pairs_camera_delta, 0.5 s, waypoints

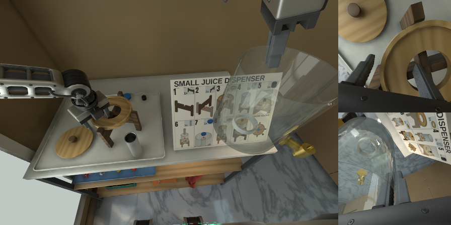R 208 -107 277, 30 65 70, 23 -76 61, 5. L -278 31 542, -15 51 85, 63 -61 48, 70. Base. Head -3 52. Camera 1332, 0 -62 -78

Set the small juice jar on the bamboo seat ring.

R: position x=-1 y=+0 z=-4 rotation rx=-1.0 ry=-0.3 rz=+0.3 grip=-5 | L: position x=+30 y=-15 z=-52 rotation rx=+0.1 ry=+0.2 rz=+0.4 | head pan=+0.0 tilt=-0.2
